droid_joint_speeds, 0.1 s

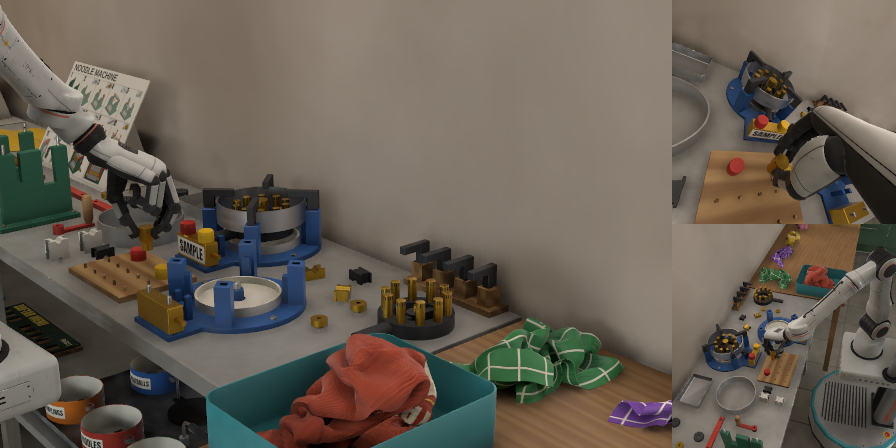R joints -36 5 123 -66 57 88, 529 188 898, 3 -1 -100, 84 -55 4, 21, tips 22 45 176, 34 87 178, 8 86 177, -14 59 80, -31 59 73. Torso joints 437. Base. Camera -455 -1437 1513, 64 70 -31, 74 -68 -1

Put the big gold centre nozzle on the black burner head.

[0.61, -0.35, 0.15, 0.29, -0.65, -0.83, 0.96, 0.000, 0.010, 0.000, -0.002, -0.010, -0.001, -0.001, -0.015, -0.006, 0.000, 0.000, 0.000, 0.000, 0.000, 0.000, 0.001, 0.000, 0.000, 0.00]
